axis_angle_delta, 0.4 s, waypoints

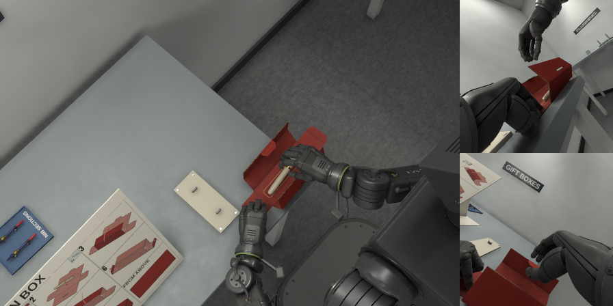R 359 22 121, 52 23 -82, 83 6 55, 18, tips 13 24 104, 18 54 105, 3 55 105, -10 55 102, -23 57 91. L 356 102 7, 33 -63 -70, -44 55 -71, 0, tips 17 -37 67, 14 -43 105, 5 -37 62, -9 -34 56, -19 -33 50. Base. Camera 162 405 1467, 23 -23 -95, -74 -68 -1

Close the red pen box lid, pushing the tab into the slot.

right position: -7.1 2.6 -3.7; rotation: -0.03 -0.99 -0.16 18.2; thumb: 0.0 0.0 0.0; index: 0.0 0.1 0.0; middle: 0.0 0.0 0.0; little: 0.0 0.0 0.0
left position: 0.0 0.0 -0.3; rotation: 0.85 0.50 -0.15 0.3; index: 0.0 0.1 -0.1; middle: 0.0 0.0 0.0; ring: 0.0 0.0 0.0; little: 0.0 0.0 0.0
base: 0.0 0.0 0.0
